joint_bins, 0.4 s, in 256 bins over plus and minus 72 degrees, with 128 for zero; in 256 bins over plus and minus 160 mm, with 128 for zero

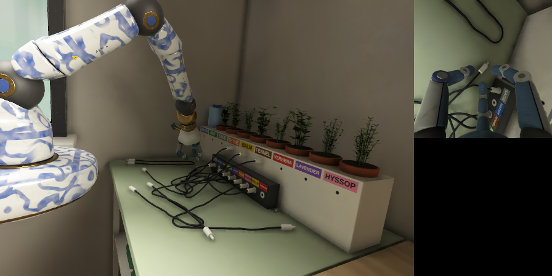R joints 11 49 36 102 -32 12 43, 598 222 71, 33 39 -86, 95 -15 29, 34, tips 0 -26 146, 22 13 147, -20 11 146. Torso joints 510. Base. Camera 213 -677 321, 44 88 -17, 90 -43 8

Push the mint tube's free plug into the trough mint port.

117 126 116 128 129 122 136 26 128 137 124 116 121 122 139 121 122 128 128 128 128
